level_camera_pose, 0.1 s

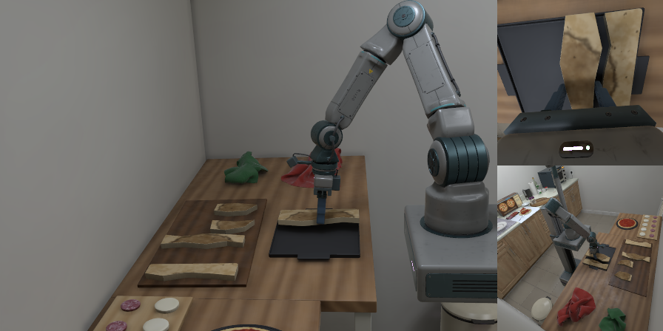R 149 664 1563, -11 99 -7, 13 8 99, 55. Base. Camera 707, -2 31 95, 100 7 0
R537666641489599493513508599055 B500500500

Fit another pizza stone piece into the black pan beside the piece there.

R537666641489599493513508599045
